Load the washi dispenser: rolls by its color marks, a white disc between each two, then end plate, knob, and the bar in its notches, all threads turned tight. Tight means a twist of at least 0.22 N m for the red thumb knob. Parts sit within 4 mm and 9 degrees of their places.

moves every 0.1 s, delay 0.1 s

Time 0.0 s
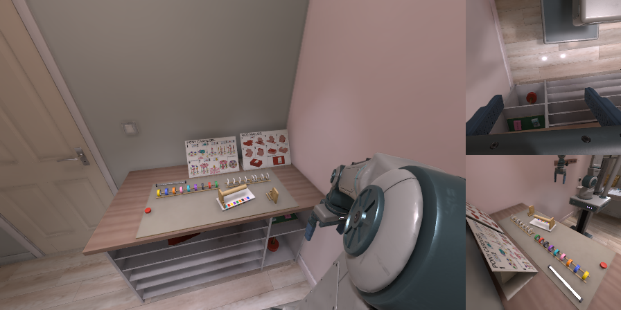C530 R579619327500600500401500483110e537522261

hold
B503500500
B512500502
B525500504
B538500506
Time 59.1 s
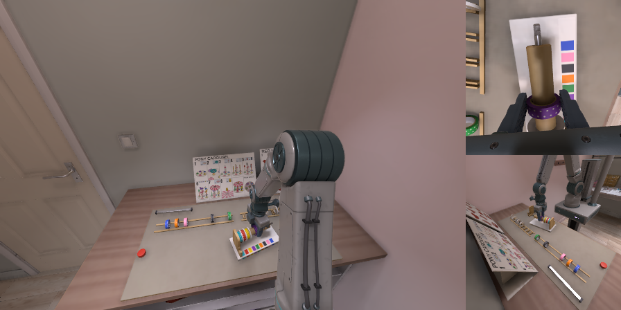C530 R528661359500600500538500407043e535531308

R488500495
R496500499500500500519
hold
R500500500
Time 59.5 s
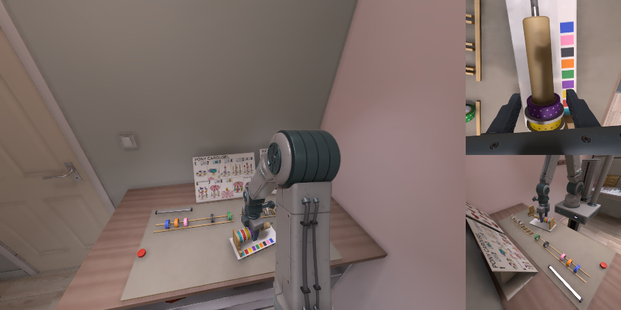C530 R524661357500600500538500407062e532531307

hold
hold
hold
R503483503
R506468508500501500504
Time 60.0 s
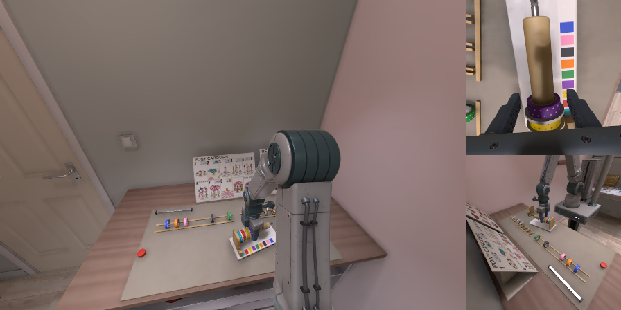C530 R524661357500600500538500407062e532531307

R515469520500504500500
R524483533499506500500
R529496542499508500500e506511523
R530504543500508500500
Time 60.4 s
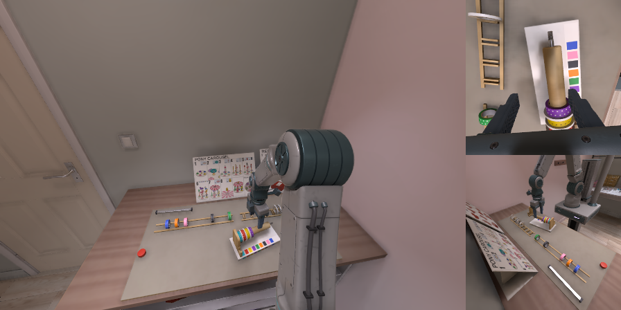C530 R531650367500600500532500405066e534529304

R529507542501507500500
R530508542500507500500
R531508543500508500500
R529510540501508500500
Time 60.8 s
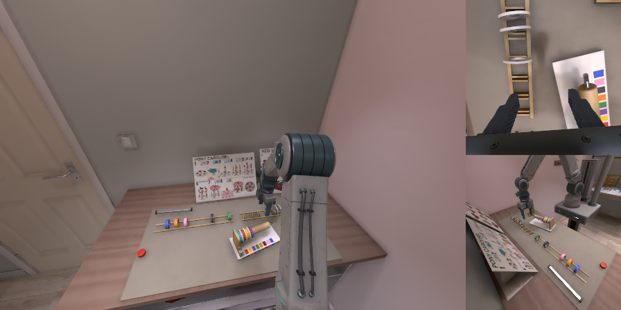C530 R544653385500600499521499402066e538537317

R521517530501506500500
R513523518
R505517508
hold
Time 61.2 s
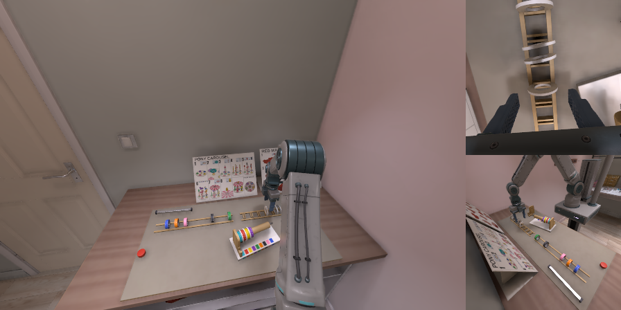C530 R552660396499600500514500401066e543546328

R500500499
R500500499
R499502500
R496512499
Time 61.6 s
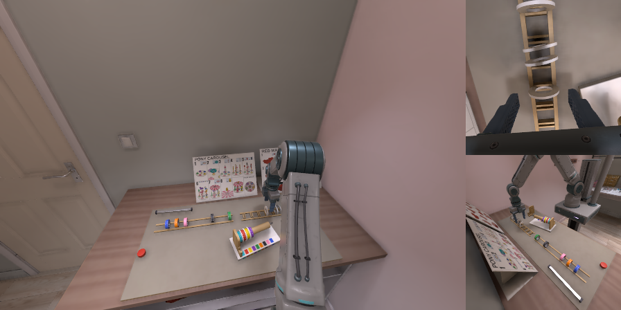C530 R552661397500600500514500401066e543547329

R493523498
R494527498
R497524499
R499515500
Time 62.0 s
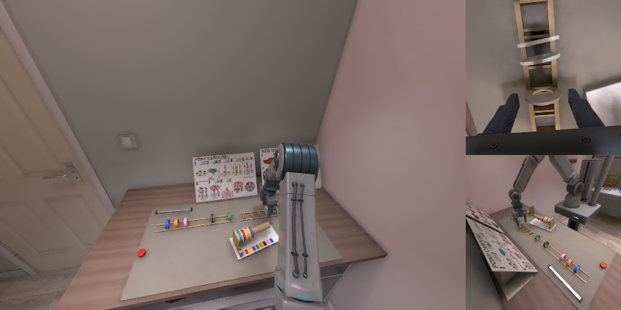C530 R550670396500600500514500401066e543550333

R500506500
hold
R500499500500500500482
hold
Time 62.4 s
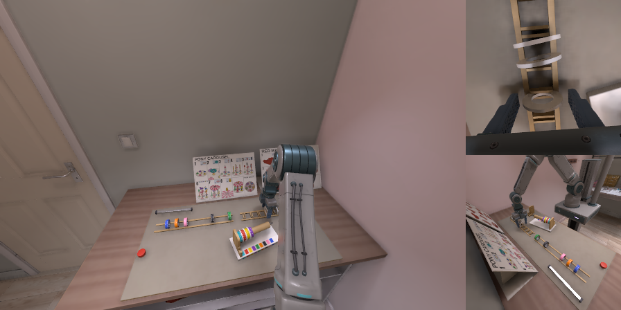C530 R550672396500600500514500401066e543552335

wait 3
R500500500500500500497
hold
hold
R501485500
R501470498
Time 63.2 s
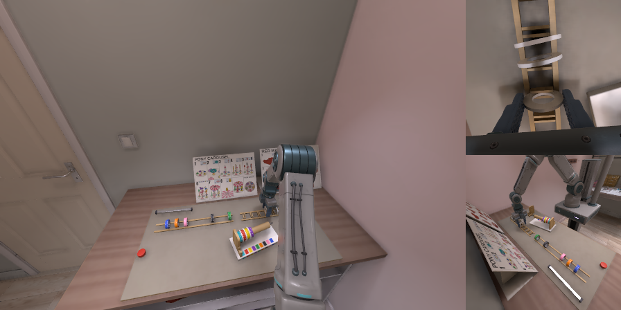C530 R550672396500600500514500401051e543552335

R502463488500497500500
R503468477500494500500
R504477466500491500500
R505485458500489500500
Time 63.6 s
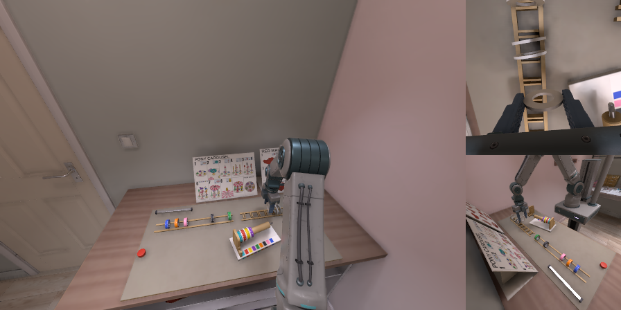C530 R551658390500600500520501402050e543543325

R506490455499488500500
R506495457499489500500
R504507470500493500500e499492486
R502517484500496500500
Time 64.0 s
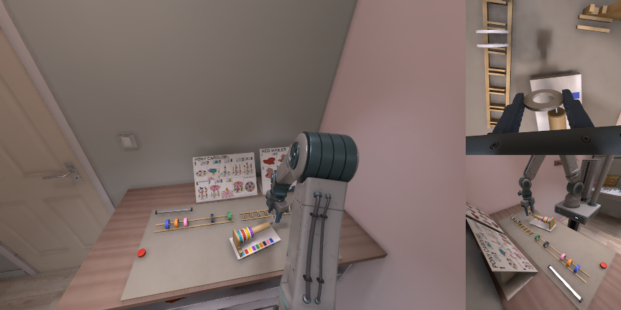C530 R553655372500600500536500407050e544534312

R500515494
hold
hold
hold
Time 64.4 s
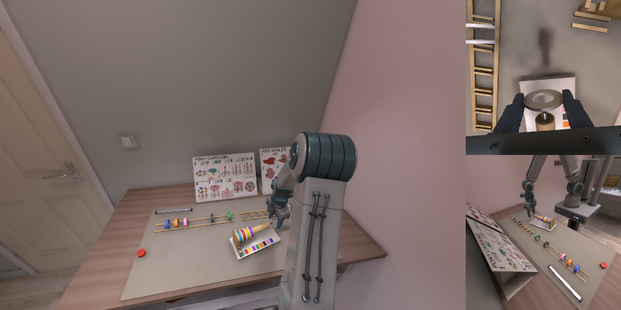C530 R553659369500600500538500407050e544534312

R492502498
R484503494
R483501494
R487500495
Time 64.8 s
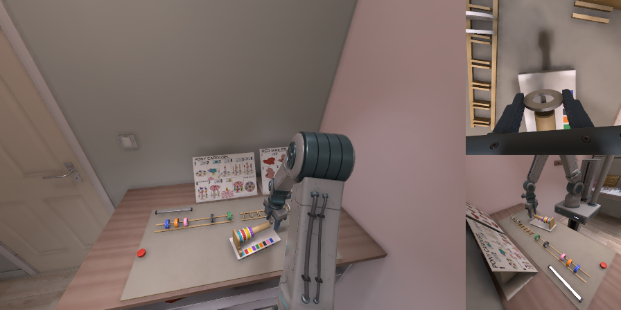C530 R549660367500600500538500407050e543534312

R488500495
R484500493
R475500490
R468500486
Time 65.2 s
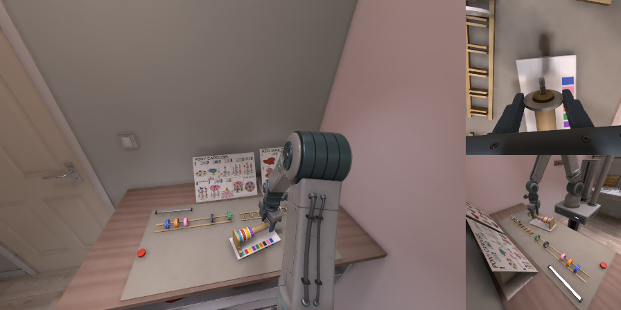C530 R543660365500600500537500407050e540533311

R464500485
R464500485
R472500488
R482500492
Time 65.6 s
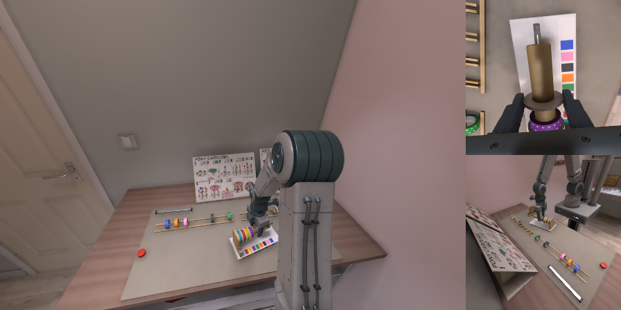C530 R528660359500600500537500407050e534531308

R491500496
R497500499500500500514
hold
hold
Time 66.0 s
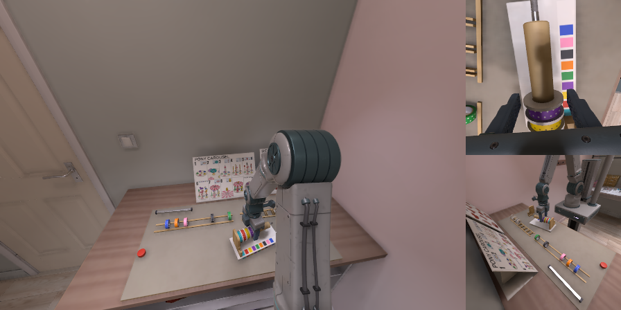C530 R525660358500600500537500407064e532531307

R500499500
hold
hold
hold
R500484501
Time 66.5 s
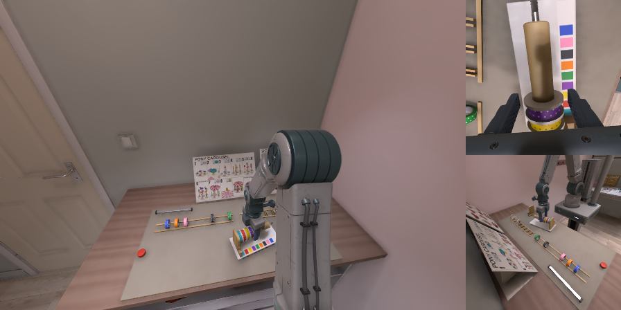C530 R524660358500600500537500407064e532531306

R498470504500500500495
R489470514500503500500
R480481527499506500500
R474495537499508500500
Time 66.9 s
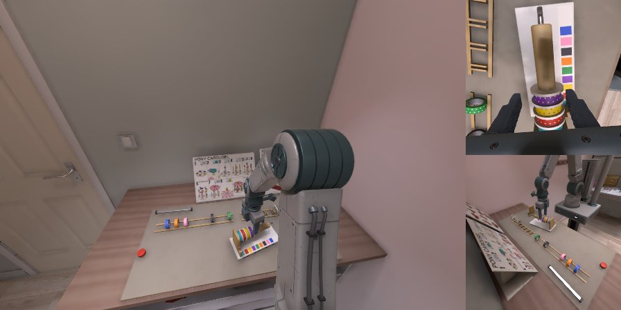C530 R523651361500600501536500407059e531528302

R472504539500509500500
R471508539501509500500
R471510539501509500500
R473514536500508500500
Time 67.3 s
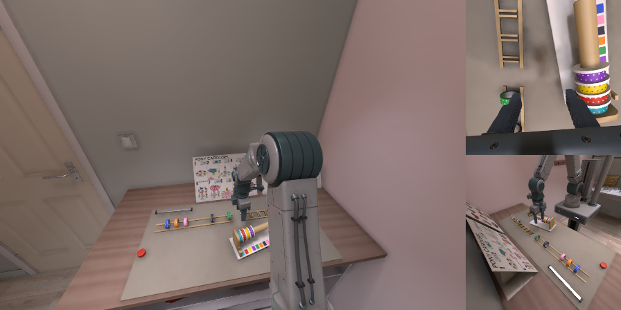C530 R511651376500600500524500403059e527534313

R477518532500507500500
R486524520
R494527508
R500518501
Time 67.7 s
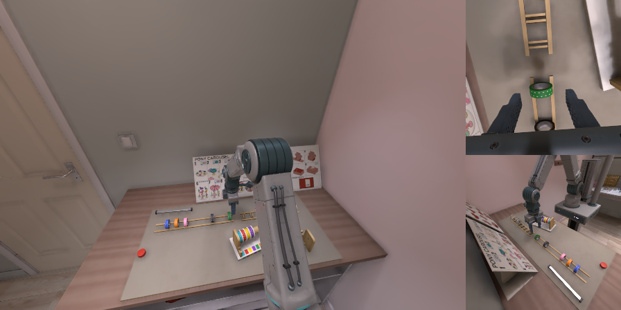C530 R502658389501600499515499401059e521543325

R501507500
hold
hold
R496511500e494504504
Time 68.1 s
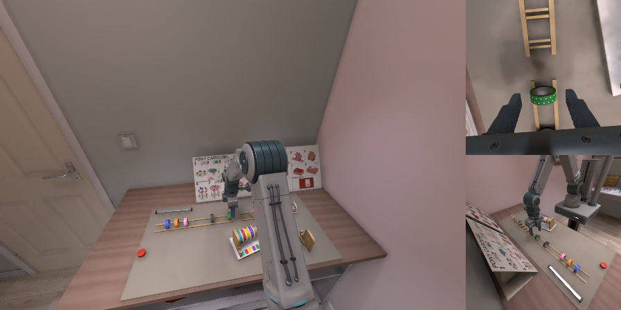C530 R502663390500600500515500401059e520545328

R493522499e490510510
R494526499e492513512
R498522500e496511510
R500513500
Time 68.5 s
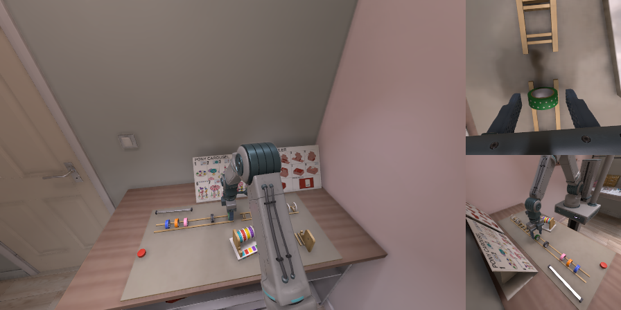C530 R500671389500600500515500401059e518549331

R500505500
hold
hold
R500500500500501500482
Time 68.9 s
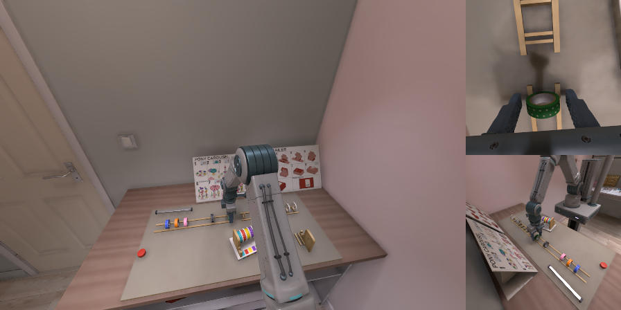C530 R500674390500600500515500401059e517551333

R500500500
hold
hold
hold
hold
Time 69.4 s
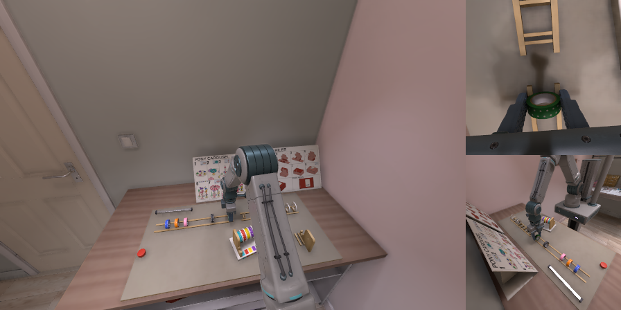C530 R500674390500600500514500401043e517551333

R502483500
R506466498500499500500
R520462493500497501500
R535470488500495500500
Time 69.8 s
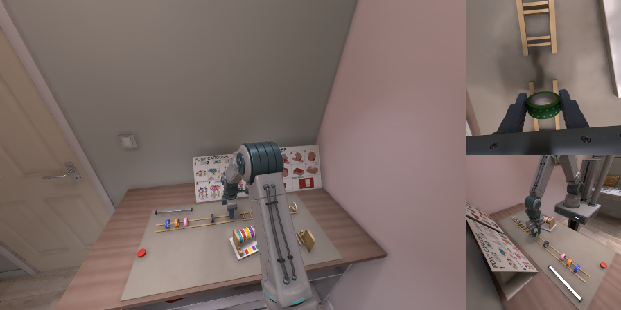C530 R502665389500600500515500401043e519547329

R544477486500495500500
R546479484500494500500
R547480484500494500500
R548481484499494500500
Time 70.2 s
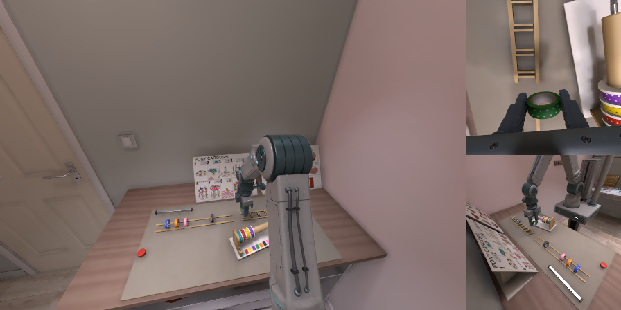C530 R520655382500600501523501403043e529538320

R547481484499494500500
R547481485500494500500
R547482484500495500500
R546485484500495500500
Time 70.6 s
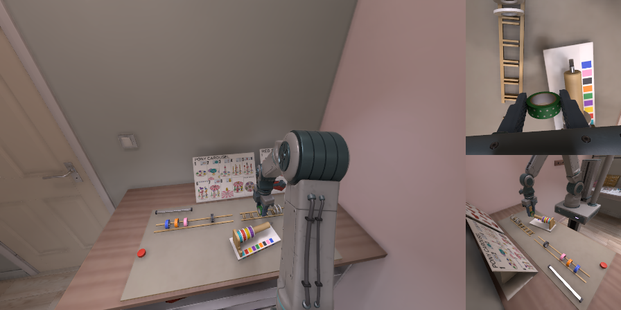C530 R540647376500600500532501405043e538532310

R539500487499495499500
R530517490499496499500
R517530495
R507531498
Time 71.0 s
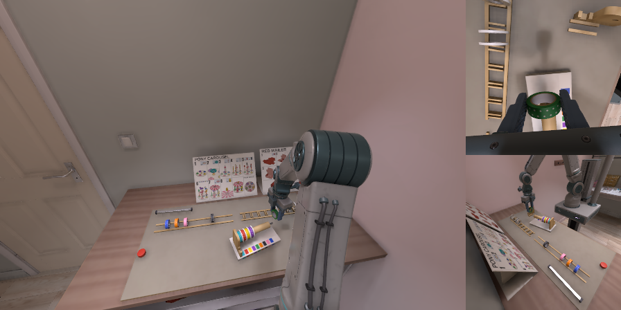C530 R555649370500600500537500407043e544531306

R500520500
R499508500
hold
hold
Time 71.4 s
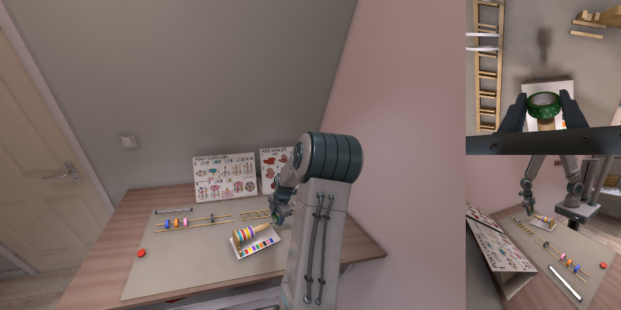C530 R556657370500600500537500407043e546534311

R493507498e495501503
R486514495e493502506
R485513494e493502505
R488506495
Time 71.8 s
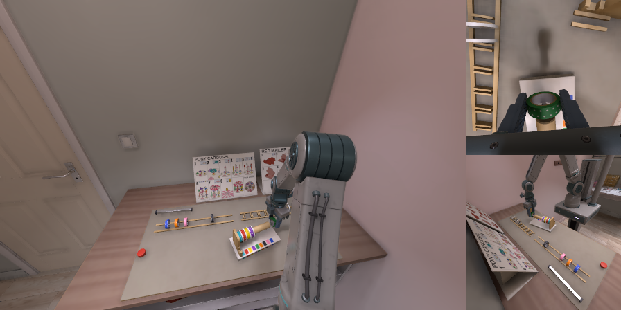C530 R552660369500600499538499407043e544535313

R489501495
R486500494
R478500490
R469500487
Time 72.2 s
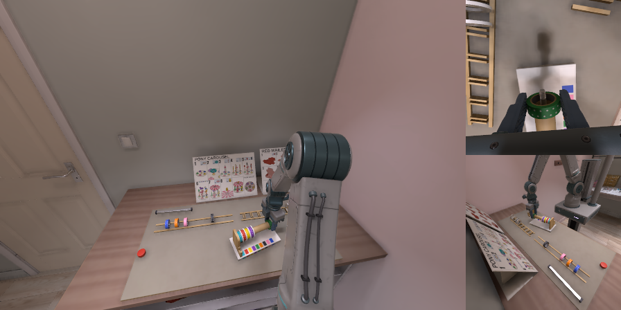C530 R546661366500600500537499407043e542534312

R464500485
R464500485
R471500488
R481499492
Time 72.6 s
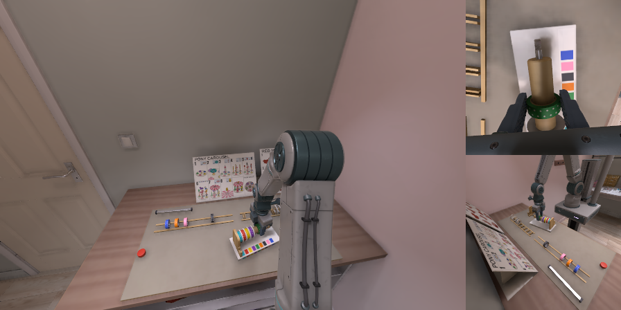C530 R532661360501600500537500407043e535532309

R490499496
R496500498500500501519
hold
hold
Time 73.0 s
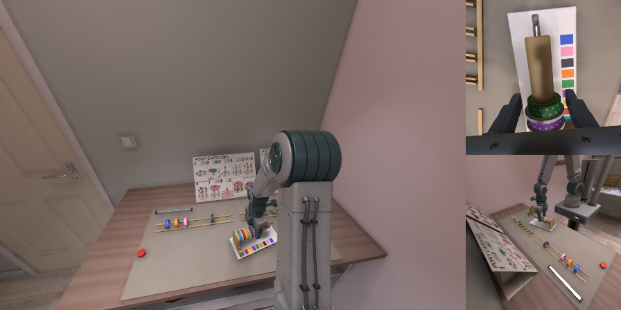C530 R528661359500600500537500407062e533531308

hold
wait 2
R504482504
R509466510500500500504
R520468521501502500500
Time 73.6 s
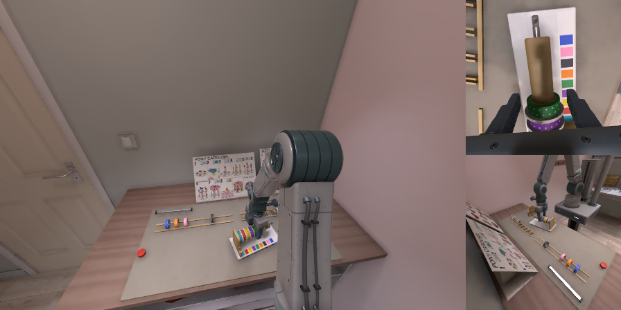C530 R528659359500600499537500407062e534530306

R531484533500503500500
R538498541499504500500
R539504543500504500500
R538506542500504500500
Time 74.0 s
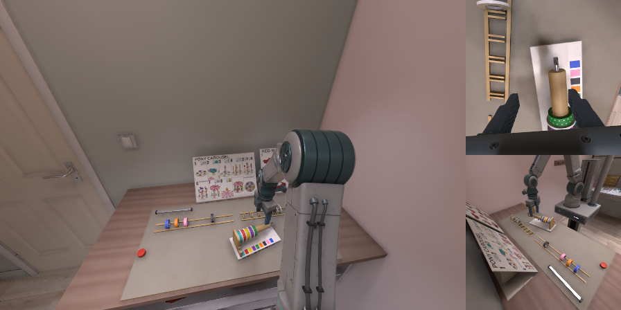C530 R540650372500600500534500406066e538531308

R539507542500504499500
R539508542501504499500
R537509540501504500500
R528517530e511524528
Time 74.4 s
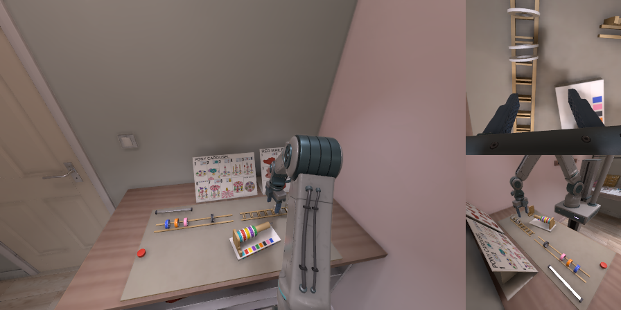C530 R557653389500600499528500404066e545540321

R518525520500502500500e507521523
R507518509
hold
R500500499
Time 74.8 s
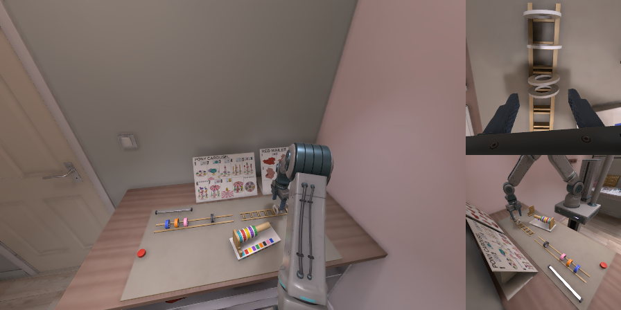C530 R565661398499600499525499403066e550549331

hold
hold
hold
R496511499500499500500
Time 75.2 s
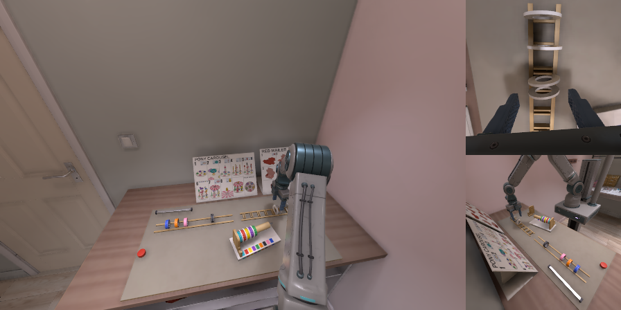C530 R565661399500600500525500403066e550549331

R492523498
R493528498
R497524499
R500514499
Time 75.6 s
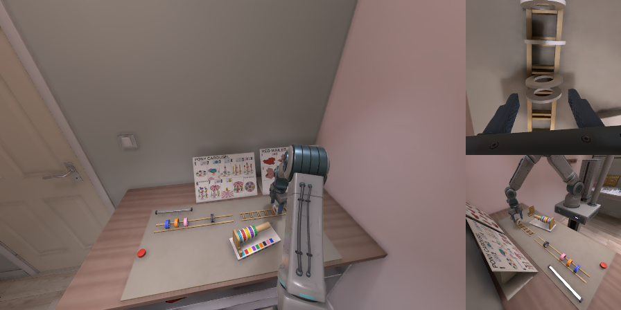C530 R563668398500600499526500403066e550552334

R500506500
hold
R500500500
R500500500501500500482
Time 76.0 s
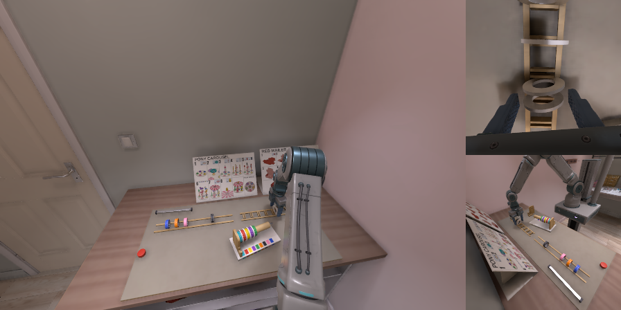C530 R563672398500600500526500403066e550554336

hold
hold
hold
hold
R500500500500500500495
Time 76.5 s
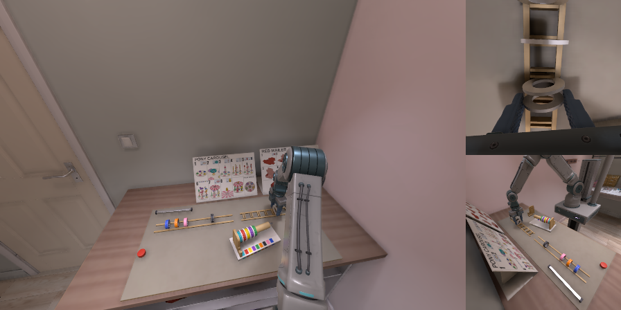C530 R563672398500600500526500403051e550554335

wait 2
R500481500
R499464497
R494464481500498500500
R488477463499495500500
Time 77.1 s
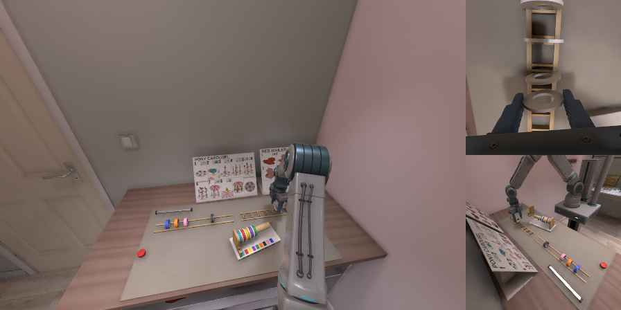C530 R563663397500600501526501404051e549550332

R485490452499494500500
R484497449499494500500
R485501453500494500500
R487501461500495500500
